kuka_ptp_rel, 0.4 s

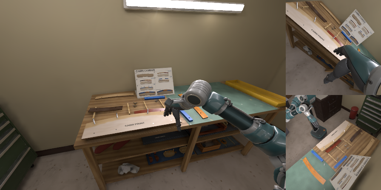R joints 19 78 1 122 70 -87 36, 451 -350 216, -6 1 -100, 99 -10 -6, 96, tips 15 -12 123, 21 106 124, 4 106 125, -13 107 122, -28 104 102. Torso joints 710. Base. Head -25 29. Camera 134 -44 598, 79 -37 -49, -42 -91 0

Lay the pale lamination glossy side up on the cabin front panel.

PTP_REL {A1 14.79, A2 -1.10, A3 -20.63, A4 5.15, A5 -5.38, A6 1.92, A7 8.67}
